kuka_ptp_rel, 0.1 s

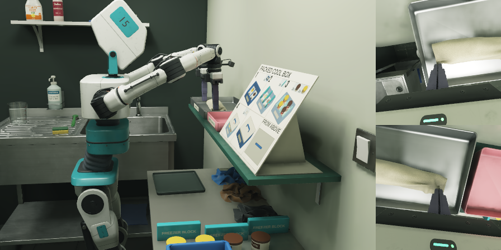R joints 119 13 -99 62 -67 99 -132, 543 -85 361, 7 0 -100, 0 -100 0, 2. L joints 116 26 -93 68 -73 104 -136, 539 173 358, 4 0 -100, 0 -100 0, 1. Torso joints 401. Base. Camera 178 -1683 673, 14 96 -24, 99 -14 1

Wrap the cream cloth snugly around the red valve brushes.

R: GRIP(16.7)
L: GRIP(16.3)
